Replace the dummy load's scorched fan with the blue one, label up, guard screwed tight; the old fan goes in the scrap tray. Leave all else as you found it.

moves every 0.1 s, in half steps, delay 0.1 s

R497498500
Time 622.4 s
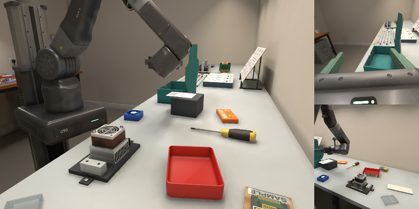C517 R508521468503507600600503497110e467433428

R496498496497502503500
R491496489493504504500
R481494477486506509500
R475492463478512515500
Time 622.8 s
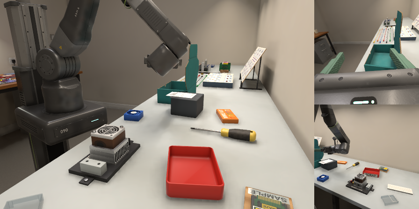C517 R507521466505511599600506495110e465432428

R467490450471518519500
R461488439467524521500
R458486434465528522500
R457484432467530521500
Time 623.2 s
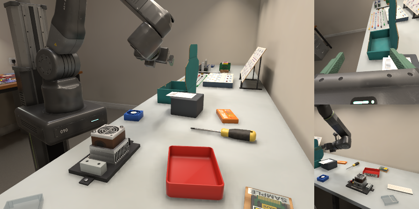C517 R500519454516534593596518477110e448422429

R458484434468534520500
R459484432471538519500
R459484429474540516500
R461484428475540512500
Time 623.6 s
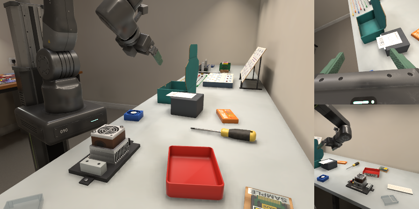C517 R490515439533557575582523447110e425414437

R461482428476542511500
R459482429479544508500
R461480428480546504500
R461480428482546499500
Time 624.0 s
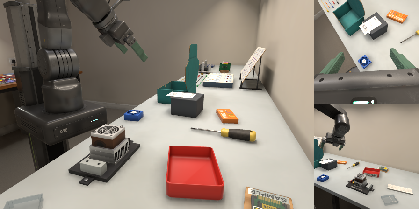C517 R481511423549570551558517421110e407412448

R462478426484548496500
R462478426487548493500
R462476426490548490500
R462476426490546488500
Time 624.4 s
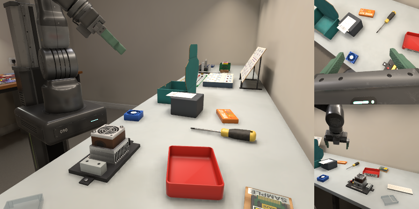C517 R473506407566572522526506404110e396413461

R461476425491546483500
R459474426494546480500
R464476433495540479500
R470478442496534477500
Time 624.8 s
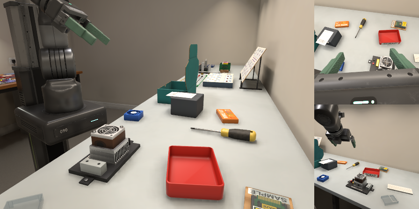C517 R464501391577563493492499400110e396415472

R477484454498524482500
R485488469500516489500
R491494483500508494500
hold
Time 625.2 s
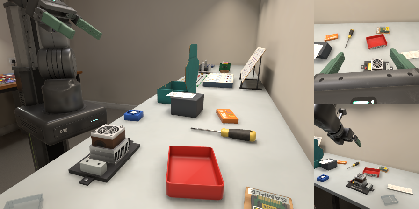C517 R459497382582553479476500403110e401415473

hold
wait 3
R503500500
hold
hold
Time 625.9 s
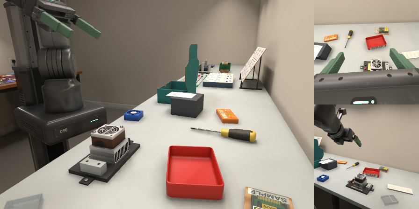C517 R459497382582553479475500403110e401415472

R503500500499500501500
R514506502493496504500
R530512503485490510460
R555524505474478519460
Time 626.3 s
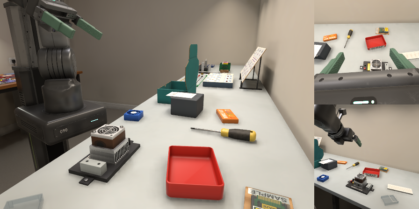C517 R460498382582554479477497403110e400415472

R578534507464468527460
R597540508457462534460
R604542509455456537471
R607544512456450535500
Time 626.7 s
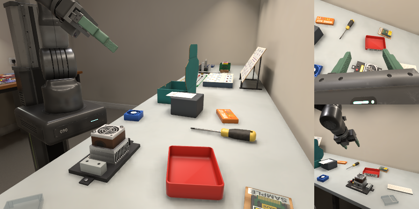C517 R476505383574564481501471404070e397413463

R608544510456448535500
R608544510459446535500
R607542512463444534500
R605542511464442532500
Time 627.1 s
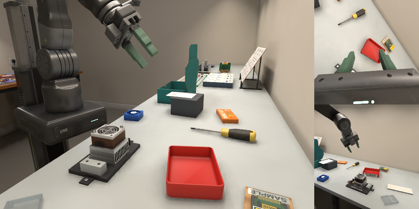C517 R500515386561578485547449428058e411412446

R604544509467440532500
R604544509471440531500
R604542509474438531500
R602540511477436531500
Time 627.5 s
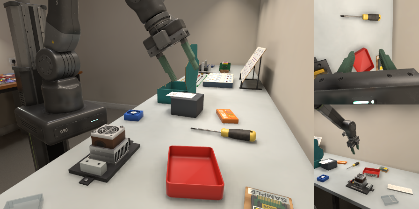C517 R523524388546588489583453471058e435417437

R602540511480434530500
R602540511483432527500
R601542512487432526500
R595544512490432526500
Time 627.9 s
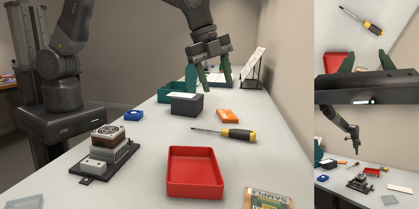C517 R546534390528596493594474524058e461428432

R588550508492430526500
R570564507497430524500
R551576507498434523500
R530578503501448517500
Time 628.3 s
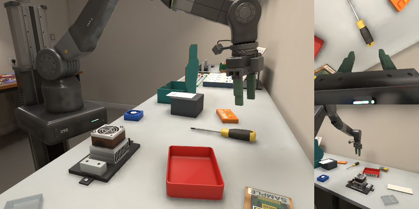C517 R566546392510599498571494570058e484448429

R514574502502462513500
R503552500500478506500
R499528501500492500500
R497510500501498499500
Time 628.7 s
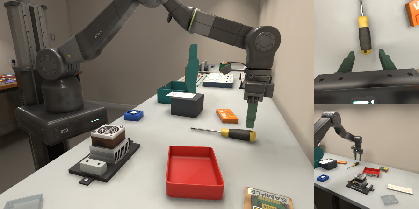C517 R571562393500600500547500588058e495462428

hold
hold
hold
hold
hold
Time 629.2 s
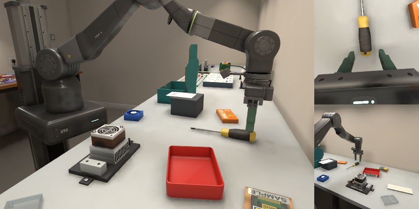C517 R571563393500600501546499589058e495463428

R496494499
R494494500
hold
hold
R497506497500500500497
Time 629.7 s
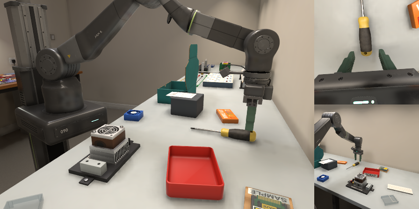C517 R570563393500600501546499589058e495462428

R497512497
R496520499
R497526500499500501500
R497532500499500501497
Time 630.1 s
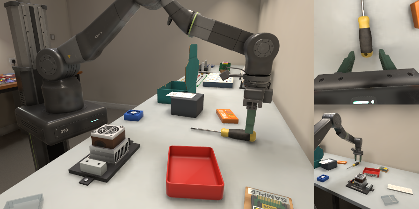C517 R570566392500600501546499589055e496463427

R497532500
R497524500501500499497
R497514500
R497508500499500499497
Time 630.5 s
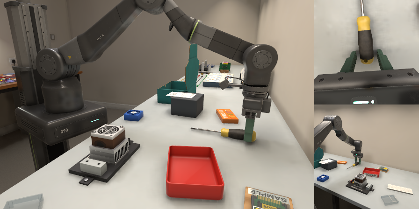C517 R570572392499600500546500589049e498467427

hold
R497498500500500500497
hold
R499498499500500500497
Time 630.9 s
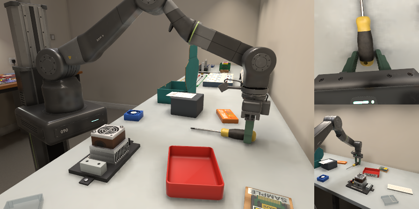C517 R570574393500600500546500589043e498467427

hold
R497498500500500500497
hold
R497498500500500500497
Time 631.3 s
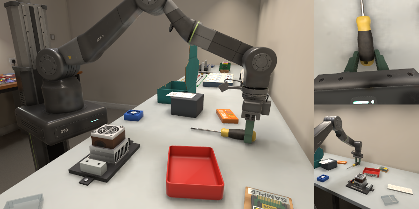C517 R570574392500600500546500589037e498467427

hold
R499498499500500500497
hold
hold
R497498500501500499496
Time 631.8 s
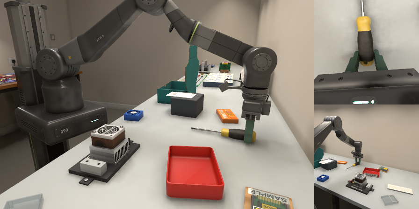C517 R570574392499600500546500589033e498468427

R497498500501500499509
hold
hold
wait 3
R496484502502500504500
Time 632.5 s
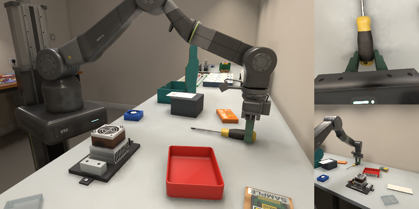C517 R570574392500600500546500589033e498467427

R494472503503500508500
R493466502505500510500
R493468502505500510500
R492468503505500510500
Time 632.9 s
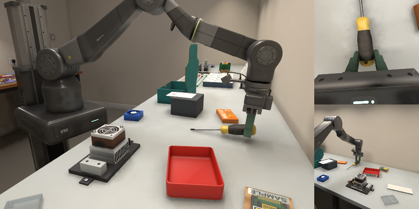C517 R569568393494600503546500589033e498467427

R489468503505500510500
R489468503506500508500
R487470505506500508500
R486470506505500510500
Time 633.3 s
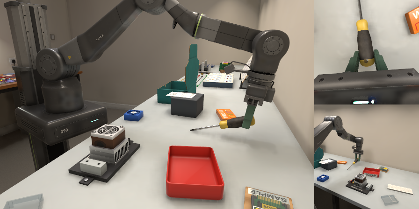C517 R567562394487599507546500589033e498467426

R486470506505500510500
R486470506505500510500
R483472506506500511500
R483472506506500511500
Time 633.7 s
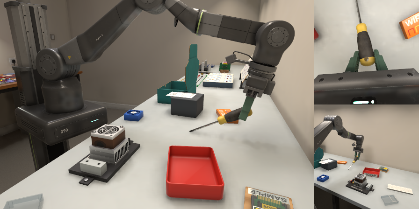C517 R565556395480597510546500589033e497467426

R482472508505500510500
R481472509506500508500
R481472509506500508500
R479474508505500510500
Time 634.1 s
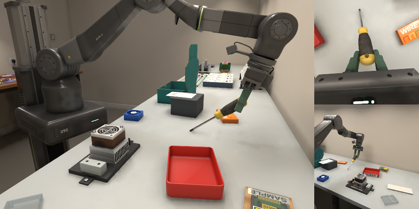C517 R561550397473595514546500589033e497466426

R478476509505500510500
R478476509505500510500
R476476511505500510500
R476478511505500510500
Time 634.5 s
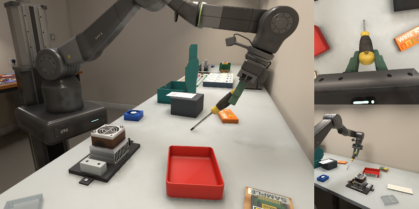C517 R557545399466592517546500589033e496464426

R476480511506500508500
R485486508
R493494502501500501500
R497498500500500503497
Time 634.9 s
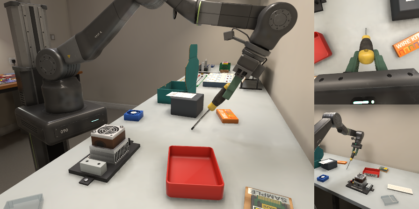C517 R554542401462590520546500589032e495463427

R499498499500500500496
R499498499500500500509
hold
R497498500
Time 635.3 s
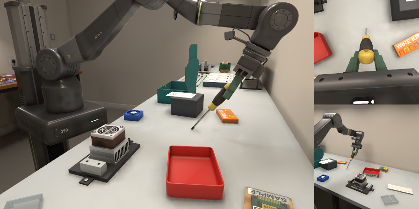C517 R554542401461590520546500589032e495463427

hold
hold
R493494502498500496490
R487490505495500490500
R479482511492500485500
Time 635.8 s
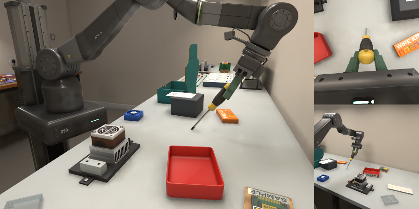C517 R553542401462590520546500589032e495462427

R474478514489500479500
R467476515488500475500
R462476517486500474500
R462478517486500474500
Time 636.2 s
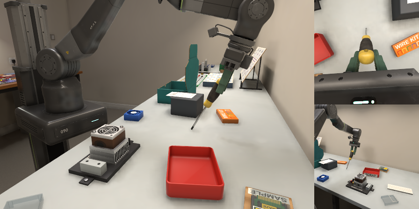C517 R548538404476596513546500589031e483447431

R462480517486500474500
R461482518486500474500
R460484520488502475500
R464482515488506478500
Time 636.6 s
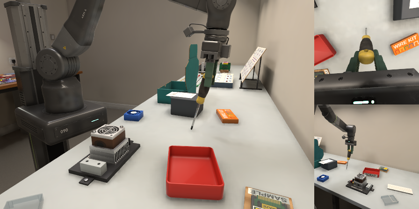C517 R540534408496600502546500589031e467431438

R469476510491514481500
R474462498497530489500
R475446485504548496500
R475430471507566501500
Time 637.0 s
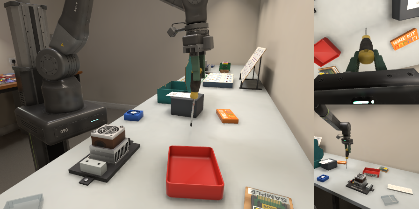C517 R534529410510599495557499582031e454423442

R468418464509580503500
R459416462510588504500
R451420462509590505500
R438440455507592507500
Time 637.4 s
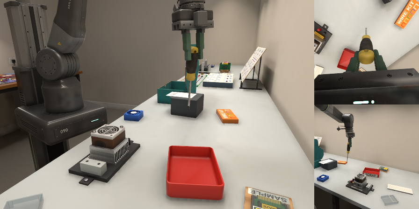C517 R527512403506600497593496537031e445420440

R426462450506592508500
R416480446503592508500
R410492447503592508500
R408498449502592510500
